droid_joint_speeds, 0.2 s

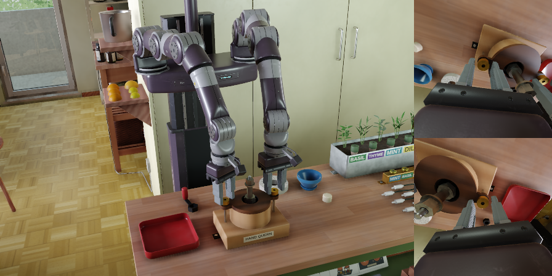R joints -14 86 -13 71 0 37 167, 556 -66 141, 0 0 -100, 46 -89 0, 38. L joints -10 71 18 53 0 38 -163, 555 98 140, -1 0 -100, 12 -99 0, 37. Torso joints 914. Base. Camera 1555 -348 807, -89 21 -41, 25 97 -5

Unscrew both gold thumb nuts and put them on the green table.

[-0.01, 0.06, 0.02, -0.04, -0.02, -0.08, 0.06, 0.60, 0.00, 0.12, -0.02, -0.09, 0.00, -0.01, 0.00, 0.61, 0.000, 0.000, 0.000, 0.00]
